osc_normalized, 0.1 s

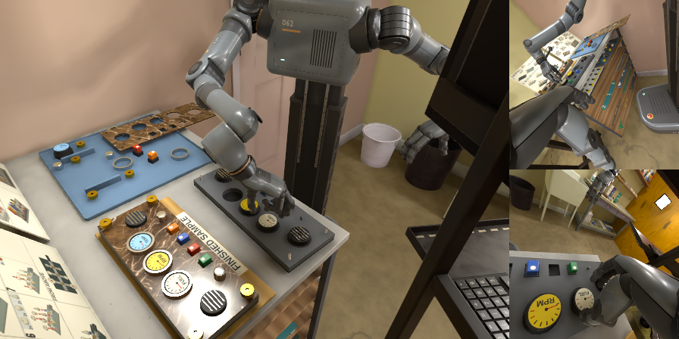R 572 73 958, 0 0 -100, -38 92 0, 53, tips 17 11 124, 27 81 125, 6 81 125, -13 40 67. L 201 401 1002, 0 0 -100, -50 87 0, 96, tips 17 13 122, 29 -106 123, 6 -107 125, -18 -107 121. Base. Camera 1136 294 1533, -73 -33 -60, -43 90 1

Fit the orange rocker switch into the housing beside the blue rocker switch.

[-0.005, -0.039, 0.008, 0.002, -0.005, -0.051, 0.06, -0.003, 0.008, 0.000, -0.001, -0.015, 0.000, 0.000, -0.021, 0.000, 0.000, 0.000, 0.000, 0.000, 0.000, 0.000, 0.000, 0.000, 0.000, -1.00, 0.000, 0.000, 0.000, 0.000, 0.000, 0.000, 0.000, 0.000, 0.000, 0.000, 0.000, 0.000, 0.000, 0.000, 0.000]
